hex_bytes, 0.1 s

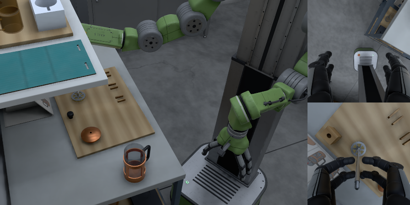R -287 944 1081, 0 100 0, 97 0 -22, 14, tips 19 -15 131, 18 15 130, -18 15 130, -18 -14 130. L 280 915 680, -2 100 0, -75 -1 66, 126, tips 18 74 147, 18 -74 147, -18 -74 147, -18 74 147. Base. Camera 1901, 3 69 72, 100 -4 0

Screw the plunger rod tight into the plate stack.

8058317FA7FF7FE544E47800800800800800800800800800800800800800800800800800800000800800800800800800800800800800800800800800800
